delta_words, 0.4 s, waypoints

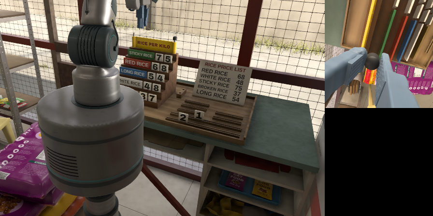R -101 239 1406, 0 100 -2, -40 -2 -92, 20. Base. Camera 594, 2 45 89, 100 -5 0

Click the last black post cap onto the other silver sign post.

R left 45 up 6 away 45 tipaway 0 close 10 B500500500
